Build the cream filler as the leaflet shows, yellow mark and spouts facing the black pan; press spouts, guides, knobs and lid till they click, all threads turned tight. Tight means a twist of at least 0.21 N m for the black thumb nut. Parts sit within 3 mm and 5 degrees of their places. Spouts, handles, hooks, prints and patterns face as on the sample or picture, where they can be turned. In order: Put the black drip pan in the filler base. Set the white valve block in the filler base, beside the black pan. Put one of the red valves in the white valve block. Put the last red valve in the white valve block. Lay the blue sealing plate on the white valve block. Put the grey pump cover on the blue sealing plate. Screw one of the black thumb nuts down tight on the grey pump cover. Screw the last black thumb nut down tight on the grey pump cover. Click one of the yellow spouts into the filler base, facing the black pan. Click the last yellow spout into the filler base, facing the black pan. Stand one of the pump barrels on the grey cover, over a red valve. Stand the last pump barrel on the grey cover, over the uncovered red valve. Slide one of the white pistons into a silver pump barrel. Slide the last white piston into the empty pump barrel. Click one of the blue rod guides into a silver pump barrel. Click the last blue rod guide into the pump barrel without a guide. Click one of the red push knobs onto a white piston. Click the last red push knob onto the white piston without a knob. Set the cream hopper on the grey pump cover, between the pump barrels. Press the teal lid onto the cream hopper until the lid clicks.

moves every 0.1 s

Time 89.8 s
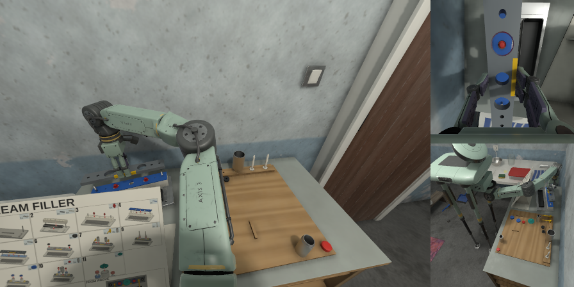C534 R405611366500600500532500405051e489555331 E491534

R499515500
R500506500
hold
hold
hold
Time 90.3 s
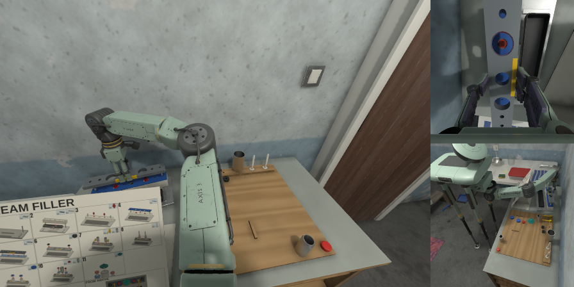C534 R405616366500600500532500405051e489557331 E491534

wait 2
R500501500
R501503500
R501504500
R500504500
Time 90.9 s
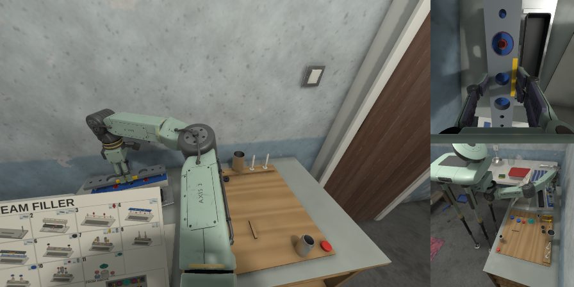C534 R405617366500600500532500405051e489558331 E491534

R500504500
R500504500
R500504500
R500504500
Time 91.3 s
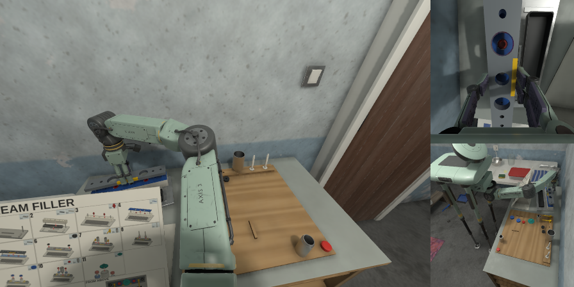C534 R405619366500600500532500405051e489559332 E491534

R500504500
R500504500
R500504500
R500505500
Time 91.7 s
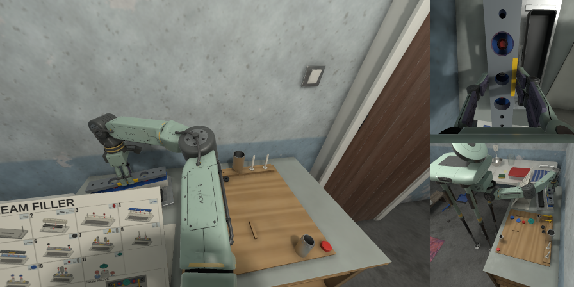C534 R405621366500600500532500405051e489560332 E491534

R500505500
R500504500
R500504500
R500504500
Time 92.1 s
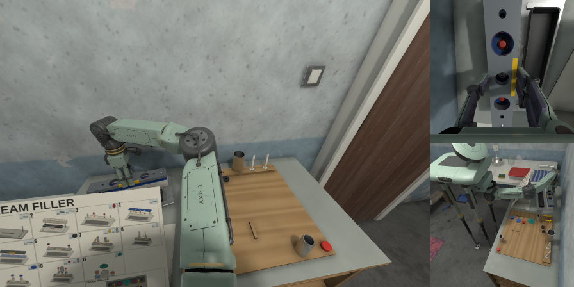C534 R405623366500600500532500405051e489561332 E491534

R500504500
R500505500
R500506500
R500506500
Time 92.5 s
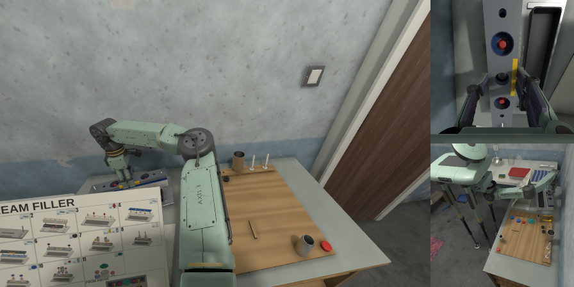C534 R405625366501600501532500405052e488561332 E491534

R500499500500500500500
hold
hold
hold
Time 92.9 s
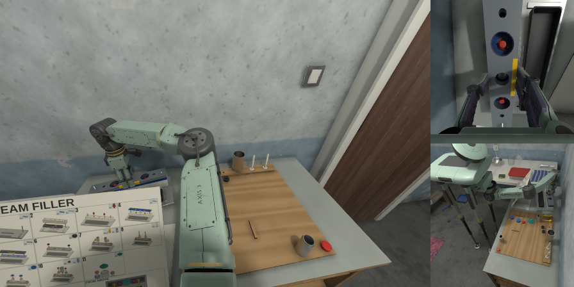C534 R405625366501600500532500405051e489561332 E491534

hold
hold
R500499500500500501500
hold
R500498500
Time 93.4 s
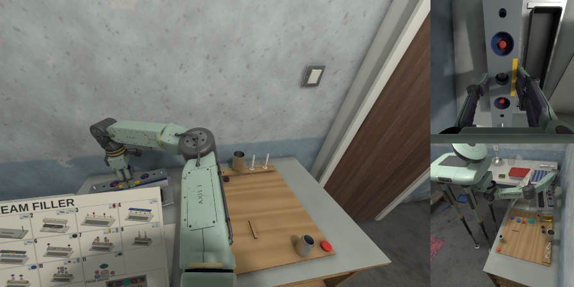C534 R405625366500600501532500405051e489561332 E491534

R500498500499501501500
hold
R500501500
R500503500
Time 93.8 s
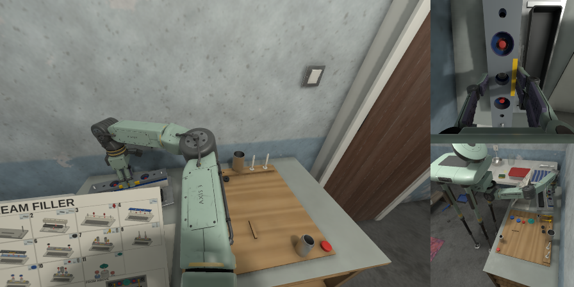C534 R405625366500600500531500405051e489562332 E491534

R500505500
R500504500
hold
hold
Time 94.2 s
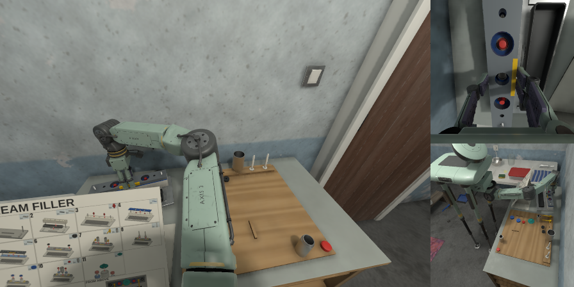C534 R405626366498600499531500405051e490563333 E491534

R500501500501500498510
R500502500501500498508
hold
hold
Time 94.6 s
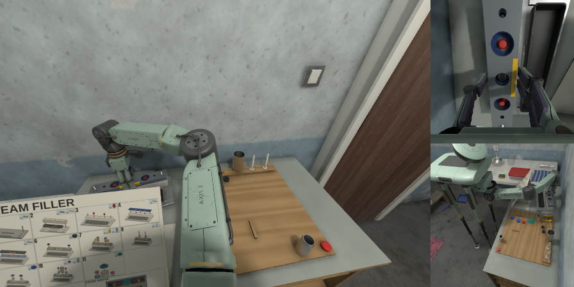C534 R405627366499600500531500405060e490563333 E491534

hold
hold
R500491500
R501481500
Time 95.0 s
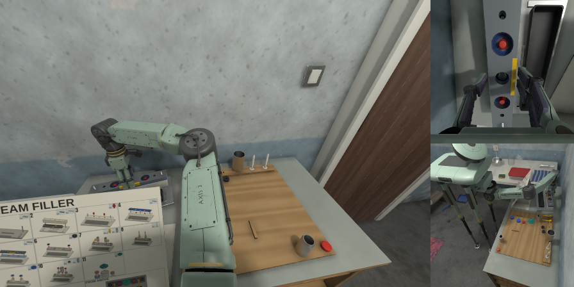C534 R405625366500600500531500405060e489562332 E491534

R507468501
R514460502
R522466503
R527479504499500500482
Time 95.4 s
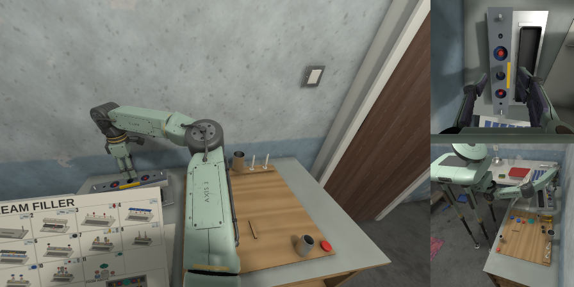C534 R412610367500600500531500405060e494554331 E491534

R524491504499497500500
R518498503500493500500
R513500501500490500500
R514501502500489500500
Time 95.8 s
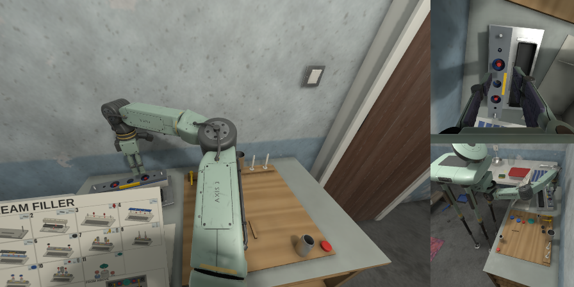C534 R420608368499600500542500409042e502553330 E491534

R523503503500489500500
R534505505500489500500
R545506506500487500500
R550507507499486499500
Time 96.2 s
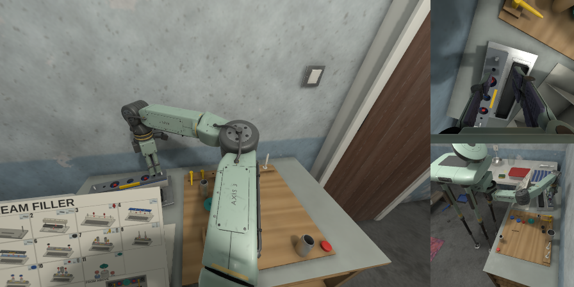C534 R434610370499600500556501417042e515554329 E491534

R553507508499486499500
R555507508500485500500
R554507507500485500500e541510487
R553507507500485500500e538511486
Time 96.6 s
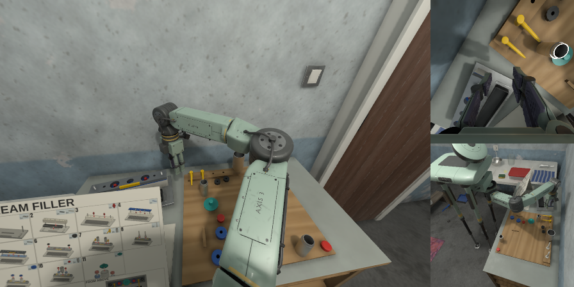C534 R460614373499600500575501434042e533557324 E491534

R554507507499485499500e536509484
R554507507499485499500e532508484
R554508507500485500500e532509482
R554507508500485500500e530509481
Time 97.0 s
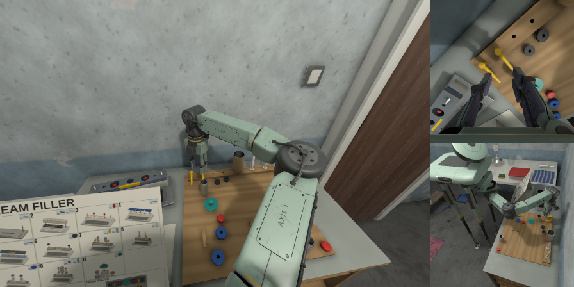C534 R484617376499600500588501452042e548561316 E491534

R554507508500485499500
R552507507500486499500
R545506506500487500500
R536505505500489500500
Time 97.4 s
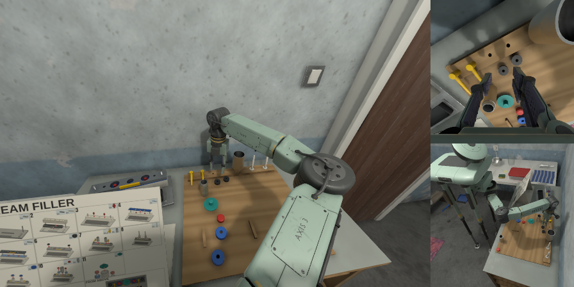C534 R505620379499600499596501471042e559565308 E491534

R523503503500491499500
R513503502500493499500
R512511502
R515519502500499500500
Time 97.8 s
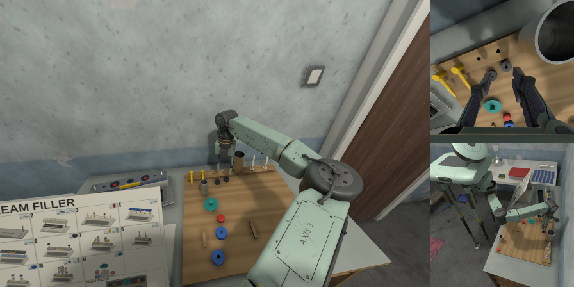C534 R512623380500600499598500479042e562567306 E491534

R510519501
R503514501
R500507500
hold
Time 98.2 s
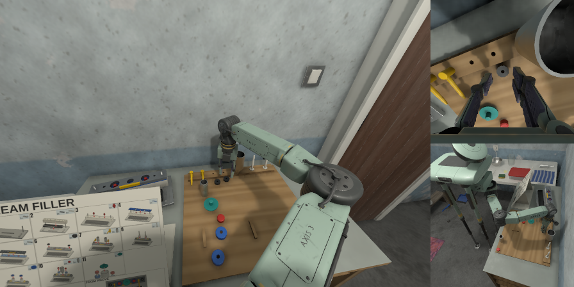C534 R514628380500600499598500479042e563570305 E491534

hold
R500500500
R500501500
R500504500
R500508500
R500511500
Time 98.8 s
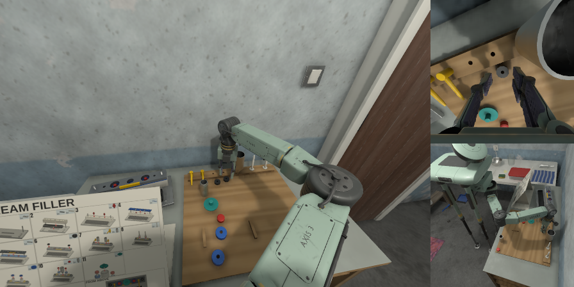C534 R514630380500600499598500479042e563571305 E491534

R501512500
R501513500
R500514500
R500512500
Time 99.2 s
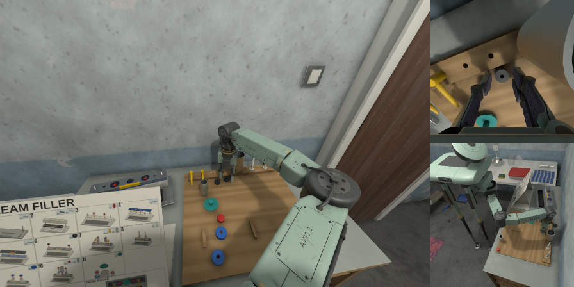C534 R514636380500600499598500479042e564574305 E491534

R500509500
R500505500
hold
hold
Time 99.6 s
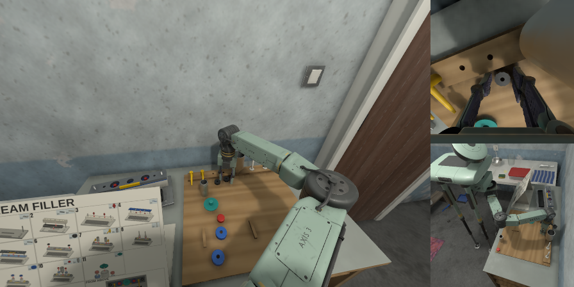C534 R514639380500600499598500479042e564575305 E491534

R500500500500500500478
hold
hold
hold
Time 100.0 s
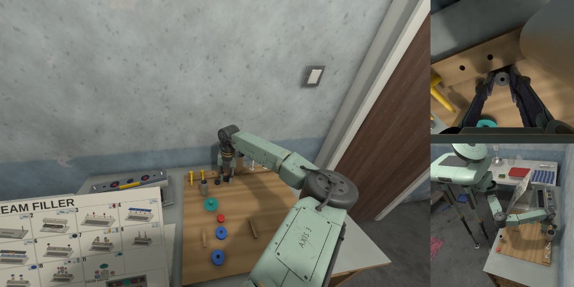C534 R514639380500600499598500479028e564575305 E491534

hold
hold
hold
hold
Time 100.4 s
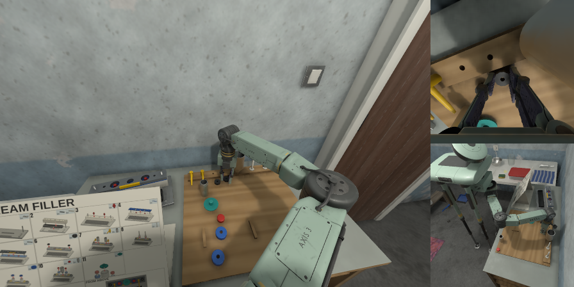C534 R514639380500600499598500479027e564575305 E491534

hold
hold
R500492500
R497483500
